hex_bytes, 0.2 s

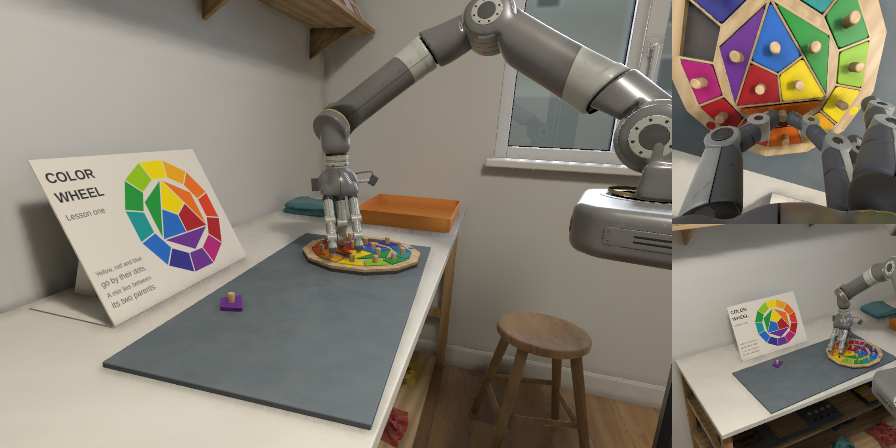R 22 279 1058, 9 100 -4, 10 -5 -99, 8, tips 0 -18 176, 30 106 170, 0 13 178, -30 106 171. Camera 341, 1 23 97, 100 -4 0

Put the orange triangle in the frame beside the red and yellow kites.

7FB7FF82F800800800FFF800800800800800800800800800800800800
